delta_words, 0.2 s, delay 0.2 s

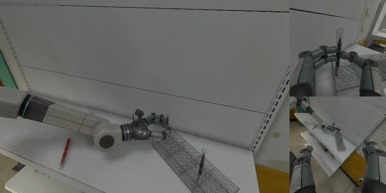R 179 154 -75, -24 35 91, 88 -32 35, 126, tips 0 -75 146, 12 74 147, -12 74 147. L 86 427 482, 94 7 34, 35 -2 -94, 4, tips 0 13 129, 12 -9 131, -12 -9 130. Camera 523, 0 53 85, 100 0 0

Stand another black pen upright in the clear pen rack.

R right 0 L left 1 down 2 close 4t500500499i500501500m500501500
